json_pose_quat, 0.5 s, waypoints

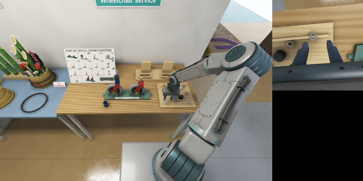R 509 -89 73, 3 0 -100, 0 100 0, 40. Base. Head 0 51. Camera 0 149 799, 63 0 -78, 0 -100 0
{"arm": {"position": [0.509, -0.089, 0.073], "rotation": [0.013, -0.002, 1.000, 0.002], "gripper": 0.040}, "base": [0.000, 0.000, 0.000], "head": [0.000, 0.890]}

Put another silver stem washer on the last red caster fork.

{"arm": {"position": [0.508, -0.102, 0.067], "rotation": [-0.001, 0.000, 1.000, 0.001]}, "base": [0.000, 0.000, 0.001]}
